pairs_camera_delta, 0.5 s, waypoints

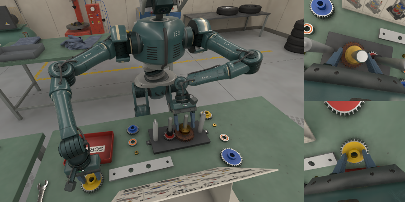R -239 305 613, 3 78 63, -97 16 -15, 47. L 160 122 749, 12 98 14, -98 15 -15, 69. Base. Camera 1443, -3 -78 -62

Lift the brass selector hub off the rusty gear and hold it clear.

R: position x=+9 y=-67 z=-46 rotation rx=-0.8 ry=+0.1 rz=-0.1 | L: position x=+0 y=+10 z=+8 rotation rx=-0.1 ry=+0.0 rz=-0.1 grip=-50 | base forward=+0 left=+0 turn_left=+0.0
